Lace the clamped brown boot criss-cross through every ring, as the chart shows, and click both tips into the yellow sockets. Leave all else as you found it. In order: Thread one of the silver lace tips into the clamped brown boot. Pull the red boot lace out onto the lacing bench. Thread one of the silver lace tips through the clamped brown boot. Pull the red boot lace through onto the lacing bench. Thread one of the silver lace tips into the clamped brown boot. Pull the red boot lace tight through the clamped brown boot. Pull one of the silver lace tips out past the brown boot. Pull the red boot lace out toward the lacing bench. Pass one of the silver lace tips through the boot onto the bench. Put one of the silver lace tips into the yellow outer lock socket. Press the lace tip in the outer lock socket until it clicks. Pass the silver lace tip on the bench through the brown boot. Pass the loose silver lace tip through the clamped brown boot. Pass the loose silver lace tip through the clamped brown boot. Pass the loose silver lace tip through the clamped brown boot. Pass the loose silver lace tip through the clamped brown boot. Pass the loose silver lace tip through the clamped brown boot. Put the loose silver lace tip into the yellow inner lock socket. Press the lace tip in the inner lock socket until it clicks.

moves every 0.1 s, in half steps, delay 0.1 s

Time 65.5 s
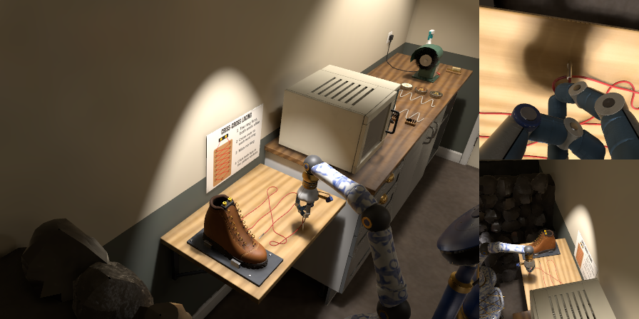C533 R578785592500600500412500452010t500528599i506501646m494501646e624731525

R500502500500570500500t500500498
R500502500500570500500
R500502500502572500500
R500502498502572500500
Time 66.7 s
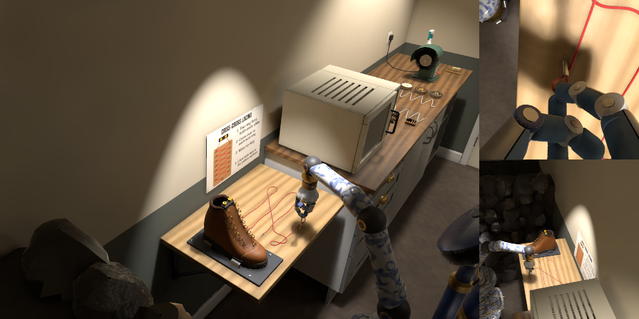C533 R578787592500600500449500586010t500528601i506501646m494501646e620731523

R500500500500572500500t500499498
R500502500500570500500
R500502500502570500500
R500502500502570500500t500500501
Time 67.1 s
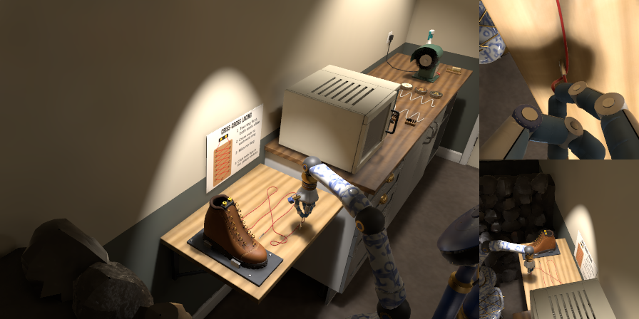C533 R578787592500600500497500600010t500527598i506501646m494501646e619732522

R498502500500572502500t500501501
R500502500500572502500t500501501
R500502500502570500500t500501502
R500500498502570500500
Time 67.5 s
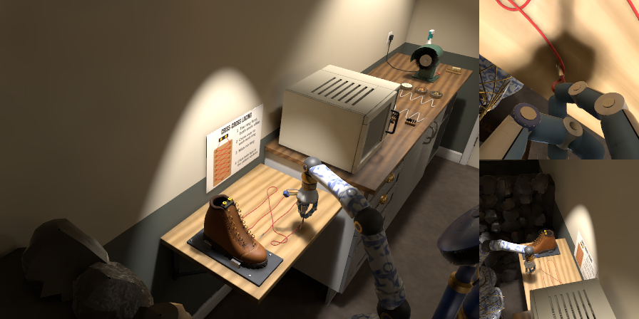C533 R578788592500600500547500588010t500528599i506501646m494501646e617732521

R500502500500572500500t500499499
R500500500500572500500
R500500500500570500500t500499498
R500502500502570500500
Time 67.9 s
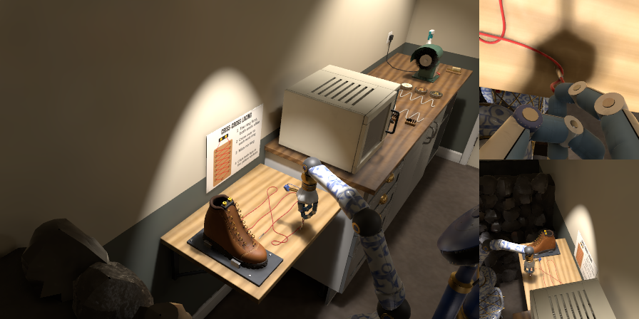C533 R578788592500600500584500554010t500527599i506501646m494501646e616732520

R500502502502570500500
R498502500500570500500
R500502500500572500500t500501501
R500502500500572500500
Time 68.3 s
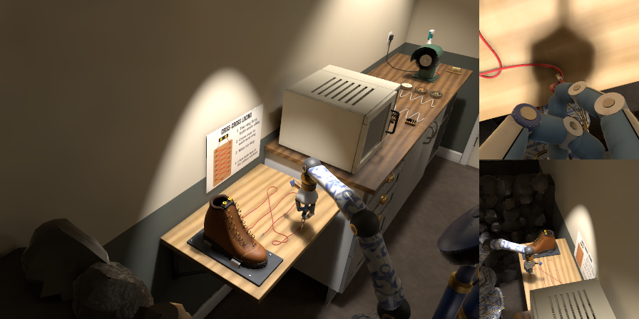C533 R578788592500600500600500506010t500527599i506500646m494501646e614733520

R500500500502570500500t500501502
R500500500502570500500
R500502498500570500500t500499499
R500502500500562500500t500499498
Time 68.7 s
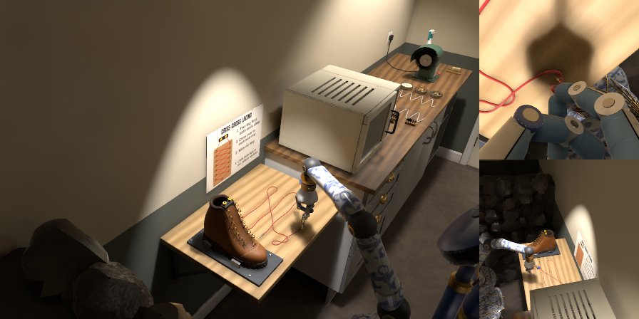C533 R578788592500600500590500456011t500528600i506500646m494501646e612733519

R500502500500552500500
R497504503500536500500
R491508506500520500500
R486514511502508500500
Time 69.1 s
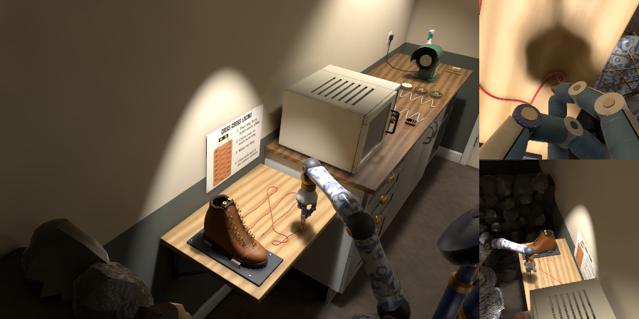C533 R577789592500600500567500426010t500527598i506500646m494501646e610734518

R482518512t500500501
R479520515500500500500t500501502
R479520515t500501502
R481522515
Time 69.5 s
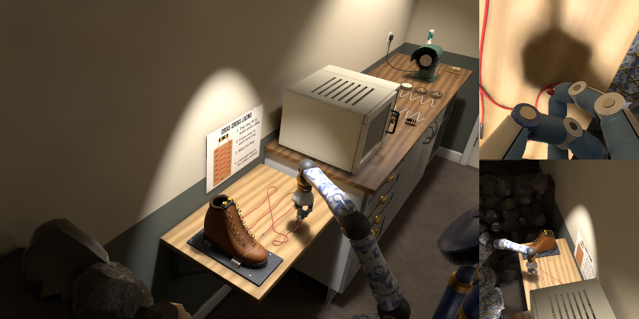C533 R574793594500600500565500424010t500527599i506500646m494501646e607737521

R480522513t500500498
R481524515t500499498
R483524514
R483522514
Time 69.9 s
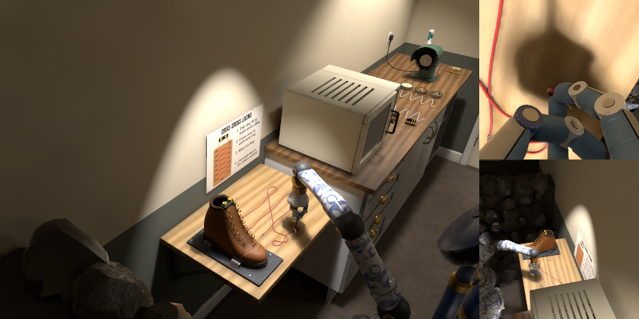C533 R570797597500600500565500424010t500528599i506500646m494501646e604741524

R482522512
R482522510
R486518509t500501501
R493510506t500501502
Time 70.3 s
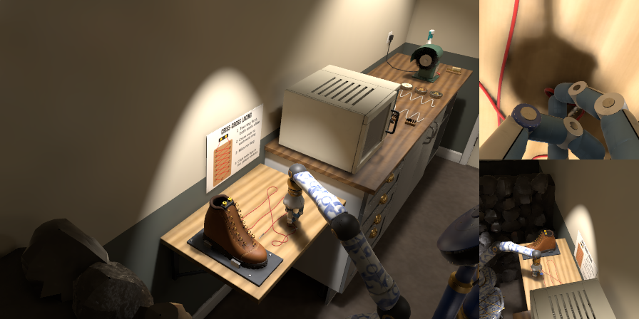C533 R566802600500600500565500424010t500527599i506500646m494501646e601744527

Rt500501502
hold
Rt500499498
hold
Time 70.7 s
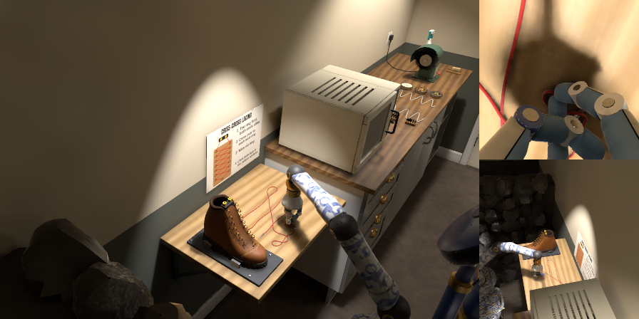C533 R565804601500600500565500424011t500528601i506500646m494501646e600745528

R500498500500498500500
R502494500500492500500
R504488499500484500500
R510478498500466500500t500500501
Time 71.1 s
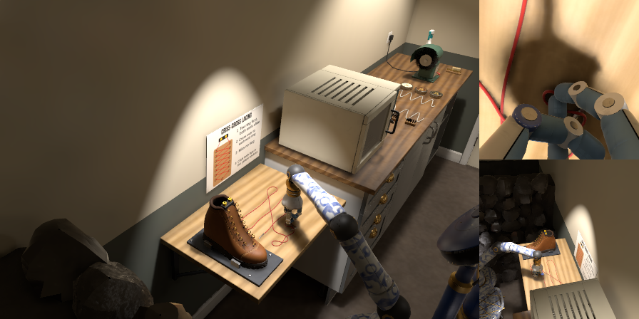C533 R565803601500600500566500425010t500527598i506500646m494501646e600745528

R514468497500450500500
R518460496498440500500t500501502
R519458495498434500500t500501502
R519456495500430500500
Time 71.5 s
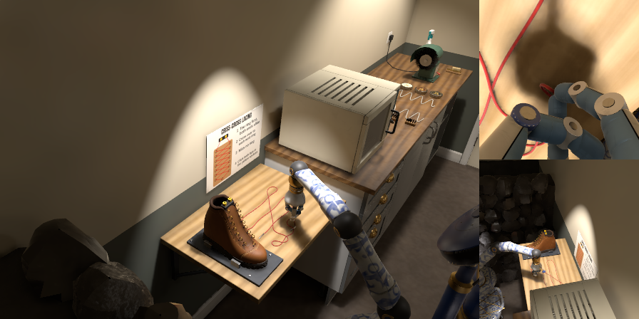C533 R568797600500600500587500450010t500527599i506500646m494501646e604743528

R519458495500430500500t500500498
R523464501498430499500t500499498
R525472509498430500500t500499498
R528480514498430500500
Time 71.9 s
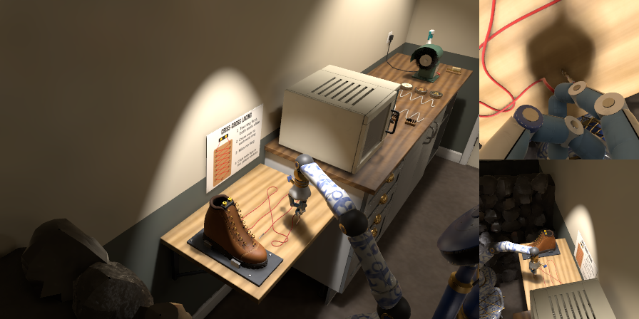C533 R572789600500600500600500498010t500528599i506500646m494501646e608740528

R528484516500430500500
R529486518500430500500
R531486517498430500500t500501501
R529488518498436500500t500501502
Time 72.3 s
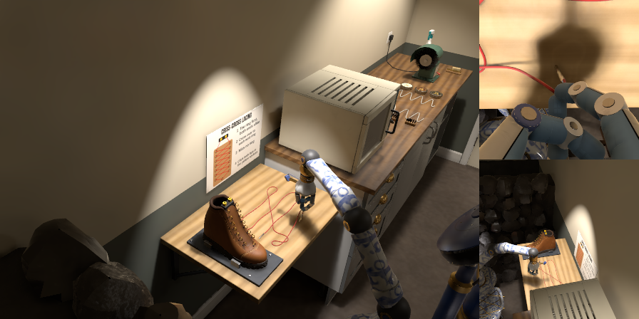C533 R578785603500600500588500547010t500527598i506500646m494501646e612739531

R524490515500442500500t500501502
R517492510500458500500
R512494507500474500500t500499498
R505498503500488500500
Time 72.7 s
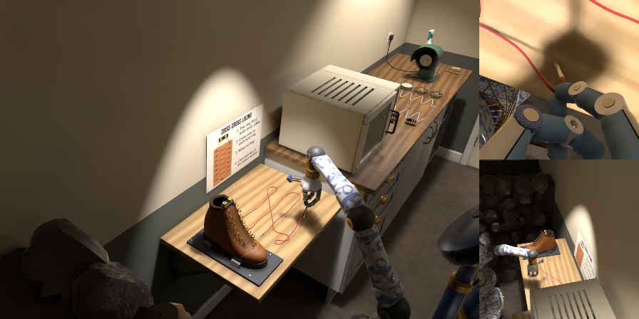C533 R583783606500600500563500578011t500528601i506500646m494501646e615740534

hold
R500500500
hold
Rt500500501
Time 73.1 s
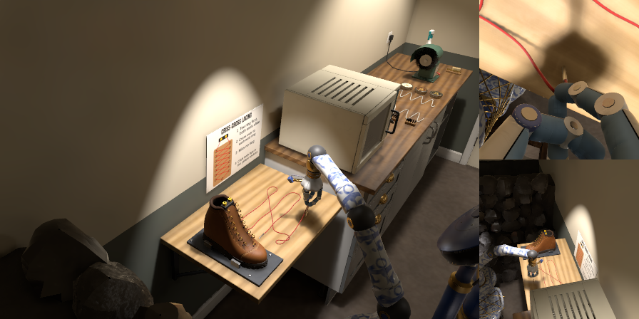C533 R583783606500600500558500581010t500527598i506500646m494501646e616740534

hold
Rt500501502
Rt500501502
hold
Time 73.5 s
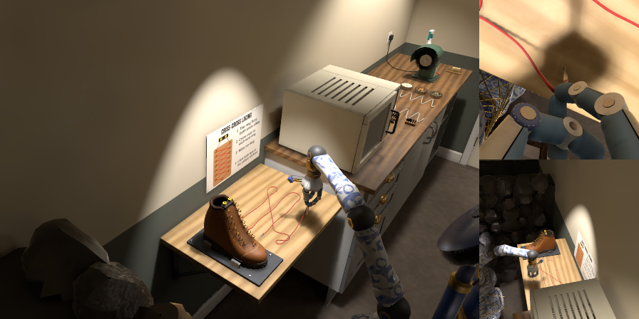C533 R583783606500600500559500581010t500527599i506500646m494501646e616740535

R500504500t500500498
R500512500t500499498
R500520500t500499498
R502526500500498498500
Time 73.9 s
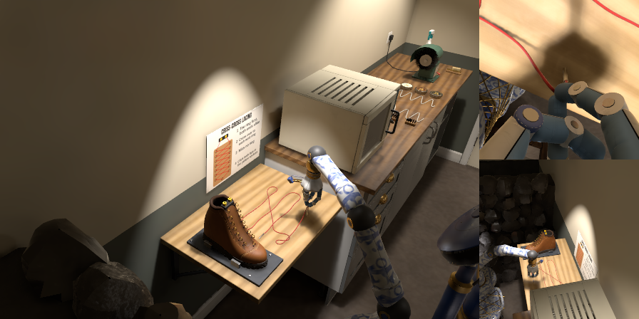C533 R583784607500600500559500581010t500528599i506500646m494501646e616739534

R499528496
R496526493
R493522489t500501501
R488520484t500501502
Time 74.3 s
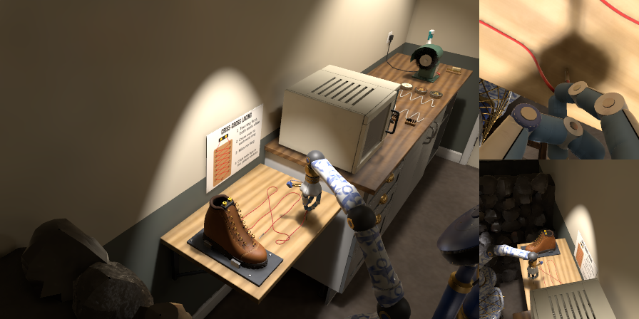C533 R583789606500600500558500581010t500527598i506500646m494501646e615738533

R485518481t500501502
R485518479
R485518479t500499498
R485520479t500499498
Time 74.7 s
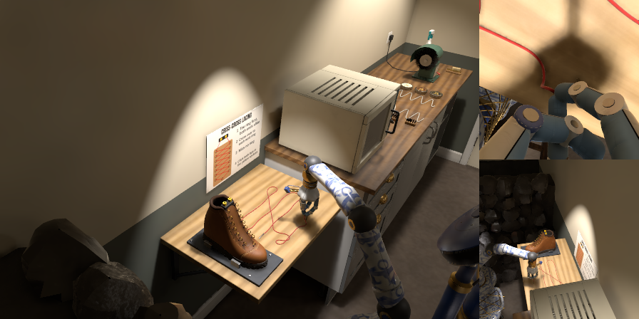C533 R581794602500600500558500581011t500528601i506500646m494501646e615737529

R485522481
R485524479
R485522479
R487522478
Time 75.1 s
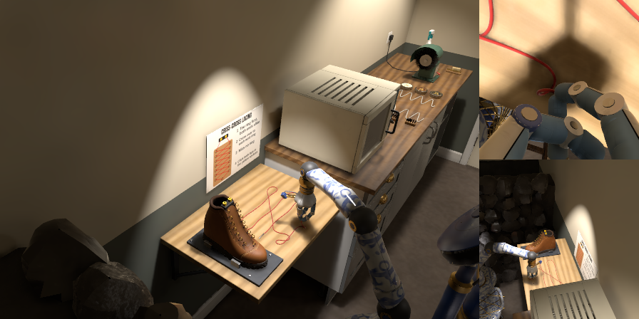C533 R577798598500600500558500581010t500527599i506500646m494501646e615735526

R487522480t500500501
R488518484t500501502
R491514488t500501502
hold
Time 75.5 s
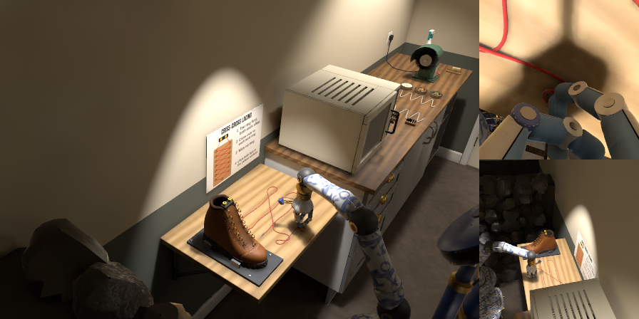C533 R575803594501600500558500581010t500527600i506500646m494501646e614734524

Rt500499498
hold
hold
hold
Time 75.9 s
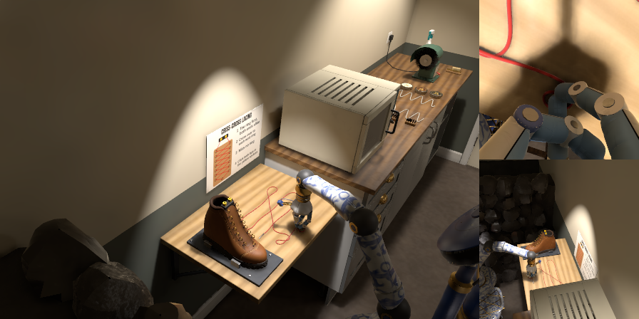C533 R574804593500600500558500581010t500527599i506500646m494501646e614734523

Ri504505500m496505500
Rt500500501
Rt500501501i504505500m495504500
Rt500501502i505504501m494503501
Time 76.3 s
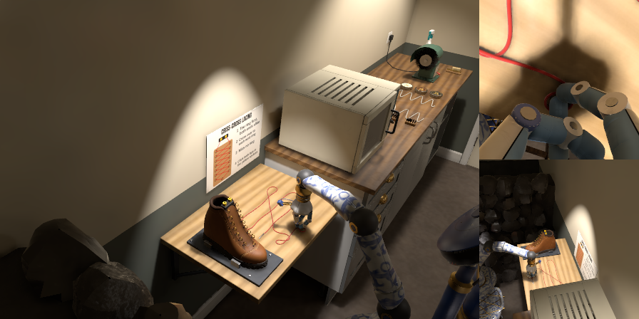C533 R574804593500600500558500581013t500527599i508503645m493504645e614734523

Rt500501502i506504501m493504501
Ri507504501m494504501
Rt500499499
Rt500499498
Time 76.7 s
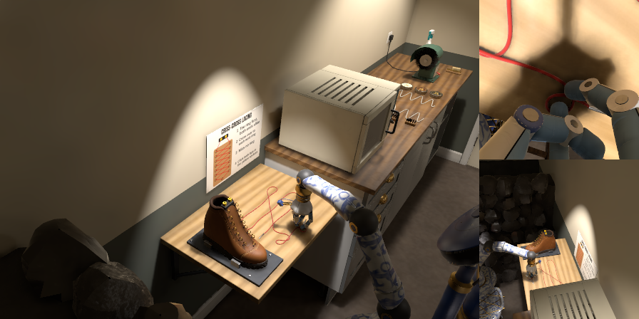C533 R574804593500600500558500581024t500528601i514508646m486508646e614734523

Ri501501500
Rt500500499m499500500
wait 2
R500486500t500500501
R500474500t500500502
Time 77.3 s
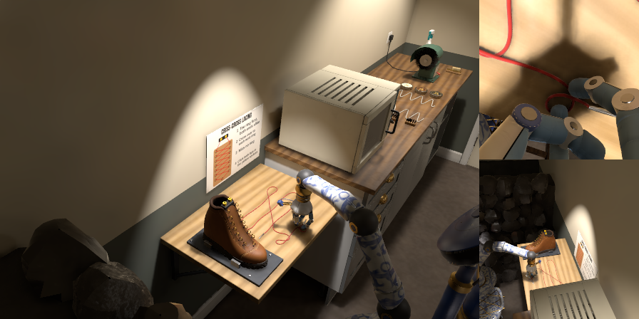C533 R574804593500600500558500581028t500527599i516510647m483510646e614734523

R500468502500494500500t500501502
R500470502500484500500t500501502
R503476505500468500500t500501502
R506484509500452500500
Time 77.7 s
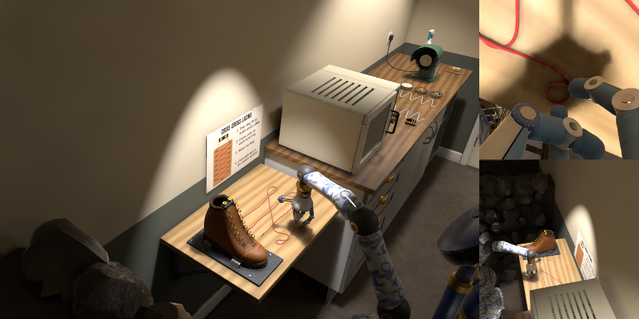C533 R574798593500600500554500584028t500528601i516510647m483510647e615734523

R509488512498432500500
R511488514498416500500
R512484518498406500500
R512484518498400500500
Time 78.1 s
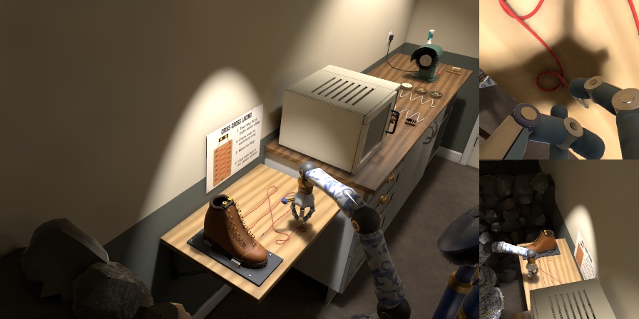C533 R576795595500600500511500599029t500529602i516510647m483509647e617734526

R512484518498400500500
R512484516500406500500
R509486514500422500500
R509488510500436500500
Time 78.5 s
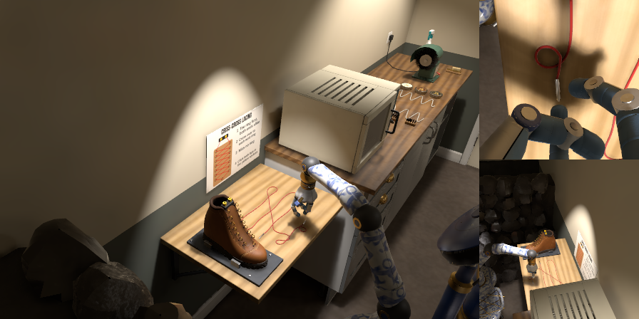C533 R578791599500600500445500583029t500529602i516510647m483509647e619735529

R506494507500456500500
R503496503500474500500
R500498502500488500500
hold
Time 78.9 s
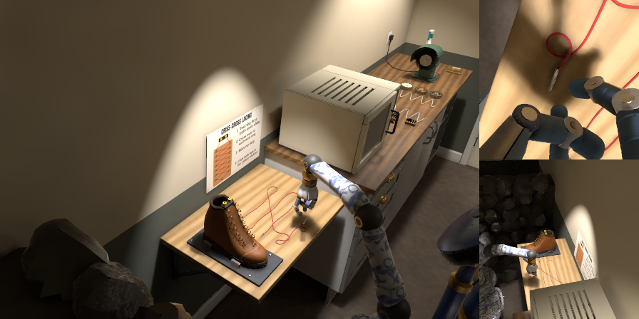C533 R580790601500600500420500560029t500529602i516510647m483509647e620735531

hold
R500500500500494500500
R502500501500484500500
R502502501500468500500
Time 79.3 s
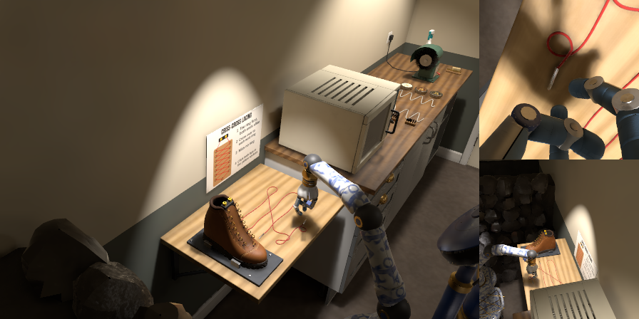C533 R580790601500600500418500557029t500529602i516510647m483509647e620735531

R502504501501454498500
R501504504503436497500
R503504505503420495500
R503506505503410495500
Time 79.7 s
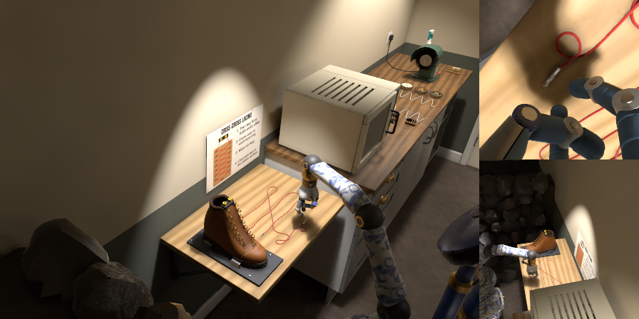C533 R580790601501600502404500528029t500529602i516510647m483509647e621735531

R503508503503406493500
R505506503503404493500
R503506505502404491500
R503506505502410491500
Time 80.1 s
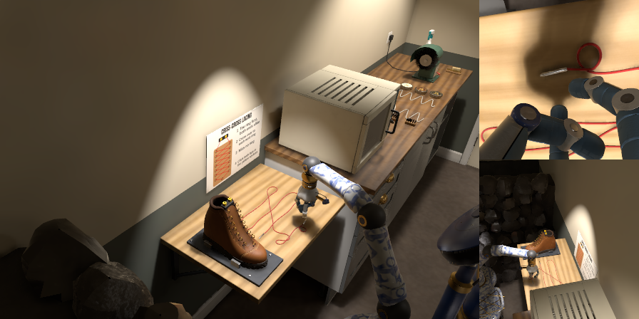C533 R581792602503600505407505463029t500529602i516510647m483509647e623734531

R501506504500420492500
R502506501501436494500
R502510501501452494500
R502520501499472496500
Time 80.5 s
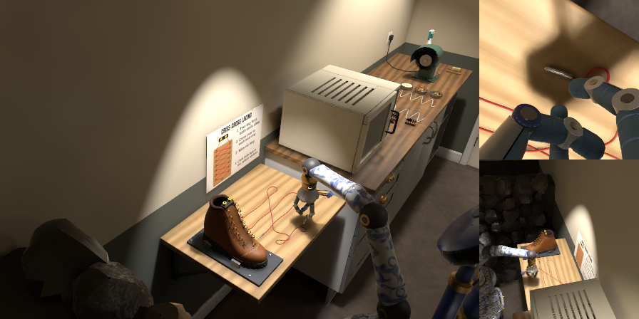C533 R581793603505600509443510419029t500529602i516510647m483509647e625734532

R500532502500486498500
R500536500500494500500
R500530498
R500516500
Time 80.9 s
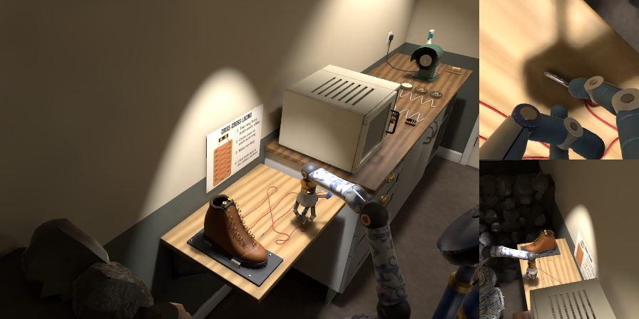C533 R581799604505599509455511411029t500529602i516510647m483509647e625734532

hold
R500500500
hold
Ri497498500m503498500
hold
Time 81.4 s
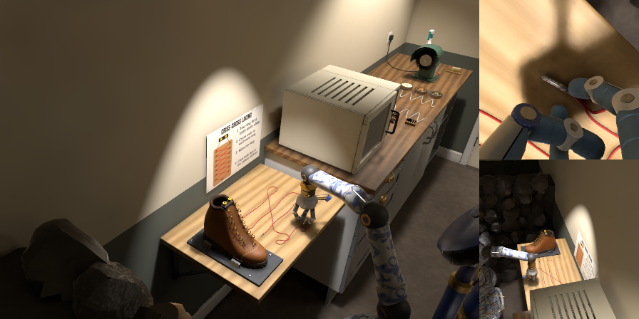C533 R582801604505599509455511411029t500529602i516510647m483509647e625734532

hold
hold
hold
hold
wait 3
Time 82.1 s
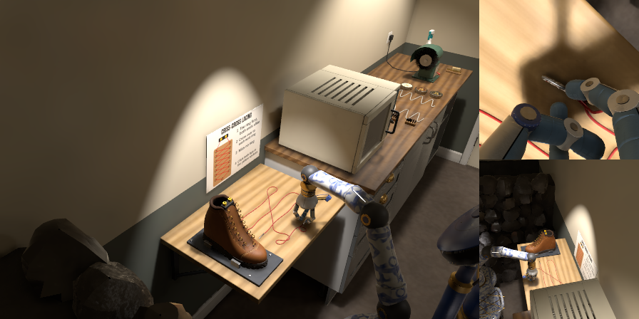C533 R582801604505599509455511411024t500529602i514508646m486508646e625734532

hold
R500506498
R501512496
R501514496500498500500
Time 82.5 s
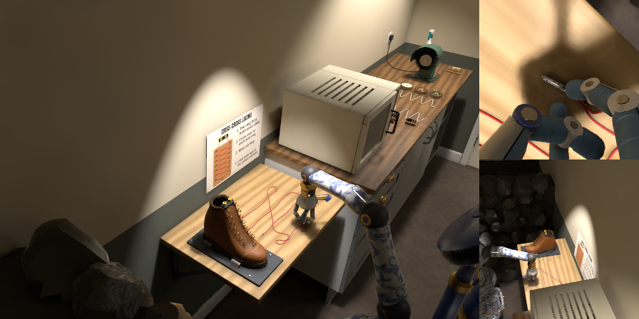C533 R581802603505599509455511411024t500529602i514508646m486508646e625734532

R501512498
R500508500
hold
hold
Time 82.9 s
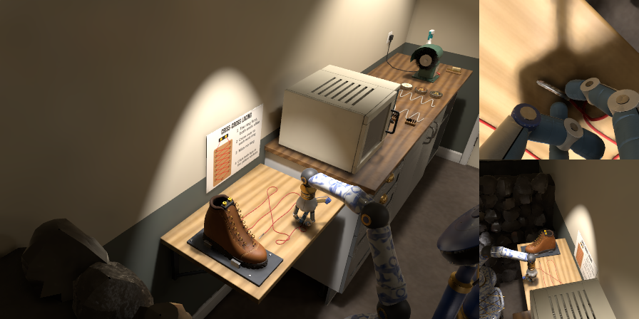C533 R582804603505599509456511411024t500529602i514508646m486508646e626734532

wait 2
R500502498
hold
R500504500
hold
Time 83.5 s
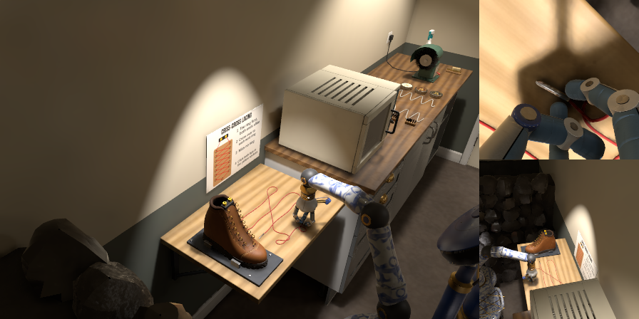C533 R582805603505599509456511411024t500529602i514508646m486507646e626734531

R500500500
Rm501501501
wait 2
Rm500502501
hold
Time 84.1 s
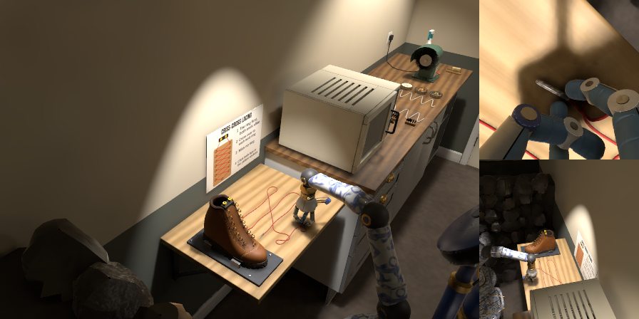C533 R581804603505599509456511411024t500529602i514508646m487507647e626734531

hold
Rm499503500
R500502500
Rm499503499
R500502500m498502499
Rm498501500
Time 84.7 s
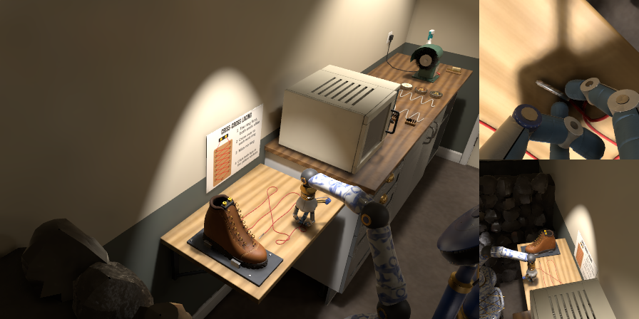C533 R582805603505599509456511411024t500529602i513508646m487509646e626734532

Rm499499501
Rm505496500
Ri495497500m504495500
Rm504494500
